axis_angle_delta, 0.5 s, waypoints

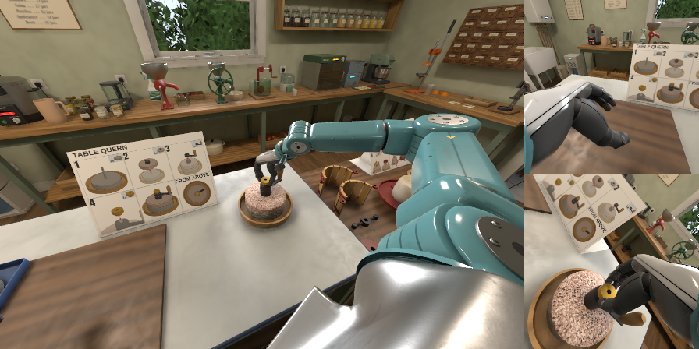R 472 -399 147, 0 0 -100, 100 9 0, 28, tips 16 26 125, 24 69 126, 6 69 125. L 504 222 199, 16 -62 -77, -97 -25 0, 58, tips 15 -10 125, 24 -83 126, 6 -83 125. Base. Head -42 38. Camera 119 -58 554, 58 -53 -62, -67 -74 0

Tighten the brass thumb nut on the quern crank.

right position: 0.1 -0.1 0.0; rotation: 0.00 0.00 -1.00 57.2; gripper: 1.3; thumb: 0.1 1.8 -0.5; index: -0.1 -0.9 -0.2; middle: 0.0 -1.0 -0.3
left position: 0.0 -0.1 0.0; thumb: 0.0 0.0 0.0; index: 0.0 -0.1 0.0; middle: 0.0 0.0 0.0
base: 0.0 0.0 0.0
head: 0.1 0.0
